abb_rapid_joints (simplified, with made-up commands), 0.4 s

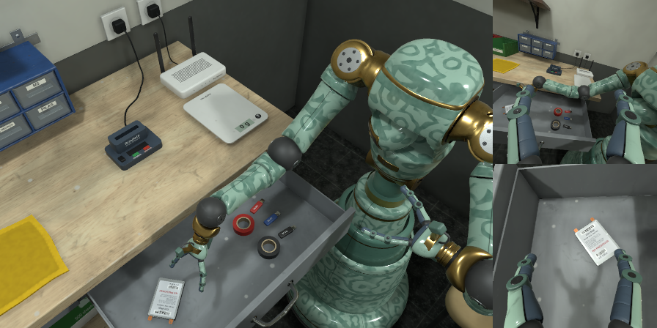R joints 45 7 -8 61 17 -61 88, 596 -166 126, 60 12 -79, 11 -99 -7, 83, tips 0 -48 96, 0 48 97. L joints 47 30 3 109 -61 88 -109, 365 116 470, -4 -100 -7, -98 2 21, 83, tips 0 50 96, 0 -49 97. Torso joints 322. Camera 776 216 1021, -44 -46 -77, -72 69 0
T_ROB_R: MoveAbsJ [45.4,7.4,-8.3,60.9,16.7,-61.5,87.8], v10, fine, tool0;
T_ROB_R: g_MoveTo 83.2;
T_ROB_R: Set_thumb [0.0,-48.2,96.4];
T_ROB_R: Set_index [0.0,48.1,97.1];
T_ROB_L: MoveAbsJ [47.1,29.6,3.3,109.3,-61.1,88.0,-108.6], v10, fine, tool0;
T_ROB_L: g_MoveTo 83.2;
T_ROB_L: Set_thumb [0.0,49.7,96.4];
T_ROB_L: Set_index [0.0,-49.4,96.7];
Set_torso [321.8];

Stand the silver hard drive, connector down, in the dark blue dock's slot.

T_ROB_R: MoveAbsJ [44.9,3.9,-1.8,64.0,12.3,-63.9,83.9], v150, fine, tool0;
T_ROB_R: Set_thumb [0.0,-48.5,96.7];
T_ROB_L: MoveAbsJ [47.7,32.2,2.3,110.9,-59.0,85.5,-108.7], v150, fine, tool0;
Set_torso [280.3];
